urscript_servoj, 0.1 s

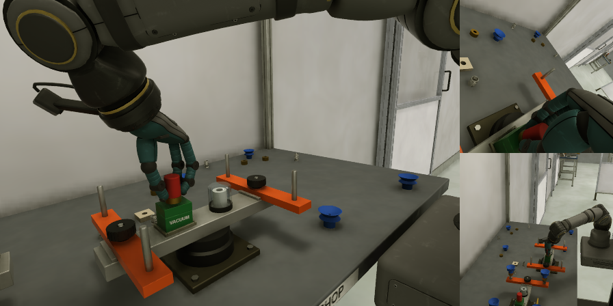R joints -80 55 -44 54 2 99 116, 371 361 120, 0 0 -100, 32 -95 0, 13, tips 12 27 104, 17 52 105, 3 54 104. Torso joints 519. Base. Camera 58 506 247, 76 -61 -23, -63 -77 -6
servoj([-1.4020, 0.9518, -0.7710, 0.9439, 0.0356, 1.7314, 2.0282])
rq_move(213)
set_thumb([0.012, 0.027, 0.104])
set_index([0.017, 0.052, 0.105])
set_middle([0.003, 0.054, 0.104])
set_torso([0.519])
set_base([0.000, 0.000, 0.0000])

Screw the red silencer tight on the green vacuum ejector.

servoj([-1.4022, 0.9521, -0.7709, 0.9449, 0.0354, 1.7311, 2.0279])
rq_move(255)
set_thumb([0.013, 0.033, 0.103])
set_index([0.017, 0.048, 0.104])
set_middle([0.003, 0.052, 0.104])
